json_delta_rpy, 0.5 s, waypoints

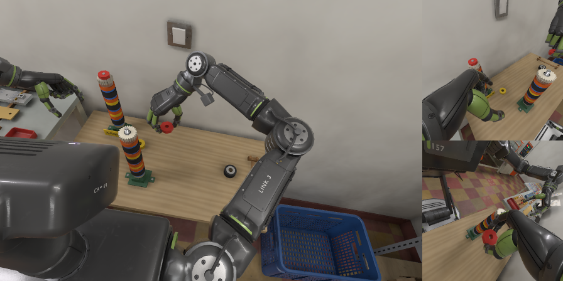R 422 -49 333, 0 0 -100, -49 87 0, 34, tips 15 21 124, 24 70 125, 6 70 125, -10 42 56, -22 41 51. L 437 261 337, -17 -47 -87, -94 34 0, 48, tips 15 -4 125, 15 -90 126, 6 -43 74, -10 -41 66, -22 -39 59. Base. Camera -17 -174 868, 61 -3 -79, 11 -99 13

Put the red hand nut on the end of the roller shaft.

{"right": {"position": {"x": -36.8, "y": 74.4, "z": 37.2}, "rotation": {"roll": 0.0, "pitch": 0.1, "yaw": 33.7}, "grip": 0.20, "thumb": {"thumb_x": 2.0, "thumb_y": 15.0, "thumb_z": -3.0}, "index": {"index_x": -0.7, "index_y": -7.5, "index_z": -2.2}, "middle": {"middle_x": -0.2, "middle_y": -6.8, "middle_z": -2.1}, "ring": {"ring_x": -0.1, "ring_y": 0.6, "ring_z": -0.6}, "little": {"little_x": 0.2, "little_y": 0.5, "little_z": -0.1}}, "left": {"position": {"x": 0.0, "y": 0.1, "z": -0.3}, "grip": 0.49, "thumb": {"thumb_x": 0.1, "thumb_y": 0.1, "thumb_z": 0.1}, "index": {"index_x": -0.1, "index_y": -0.8, "index_z": -0.3}, "middle": {"middle_x": 0.5, "middle_y": -0.3, "middle_z": -0.6}, "little": {"little_x": 0.5, "little_y": 0.0, "little_z": -0.2}}}
